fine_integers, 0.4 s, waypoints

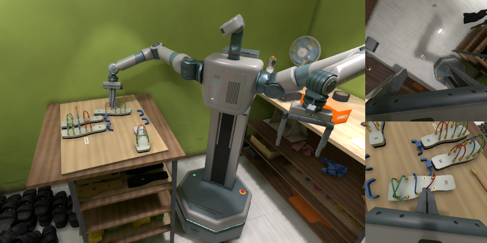R 154 -779 61, 46 18 -87, 31 -95 -4, 2. L 471 384 318, 0 0 -100, 0 -100 0, 128. Base. Camera 1315 276 833, -79 -34 -51, -42 91 4
15358,-77897,6133,-28961,-4365,-7481,247,47053,38446,31780,31378,17,-3,12800,0,0,0

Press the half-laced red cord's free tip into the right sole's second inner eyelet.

15330,-77946,5784,-29027,-4362,-7048,35,47171,38089,31876,31395,16,-10,12800,15,-9,7
